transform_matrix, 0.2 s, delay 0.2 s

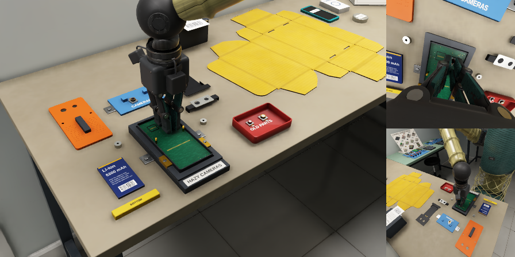R 774 73 40, 0 -1 -100, 13 -99 1, 9. Base. Camera 205 328 536, 67 -37 -64, -48 -88 1
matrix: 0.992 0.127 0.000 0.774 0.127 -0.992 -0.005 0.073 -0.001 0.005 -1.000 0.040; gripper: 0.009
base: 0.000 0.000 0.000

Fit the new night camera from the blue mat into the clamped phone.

matrix: 0.992 0.128 -0.006 0.774 0.128 -0.992 -0.007 0.073 -0.007 0.007 -1.000 0.023; gripper: 0.008
